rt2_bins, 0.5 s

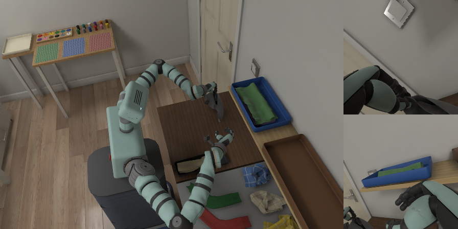R 495 -140 1170, 2 91 -42, 100 0 6, 30, tips 13 18 105, 18 61 106, 3 61 106. L 608 275 1003, 42 25 -87, -75 -44 -49, 0, tips 13 -31 105, 18 -41 105, 7 -40 106. Base. Camera 181 -884 2262, 8 64 -76, 97 -22 -9

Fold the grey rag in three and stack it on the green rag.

0 128 128 128 128 128 128 159 128 128 128 128 128 128 128 128 128 97 106 203 122 137 98 255 128 128 128 128 128 128 128 128 128 128 128 128
